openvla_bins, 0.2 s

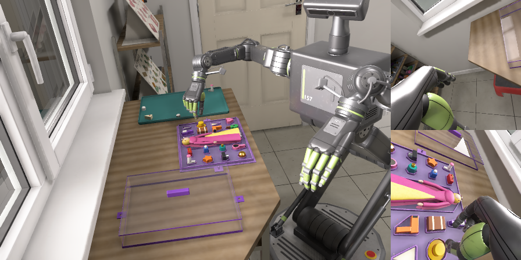R 14 -67 1502, 11 87 49, -46 48 -75, 13, tips 15 27 124, 15 67 125, 6 43 74, -10 40 66, -21 39 60. L 296 96 826, 11 86 49, 82 -36 45, 96, tips 15 12 123, 21 -106 124, 4 -106 125, -13 -107 122, -28 -104 102. Base. Camera 762, -11 -86 -49

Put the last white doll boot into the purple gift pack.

133 114 153 132 168 152 34 128 128 128 128 128 128 128 128 128 128 128 128 128 128 128 128 128 128 128 128 128 255 128 128 128 128 128 128 128 128 128 128 128 128 128 128 128 128 128 128
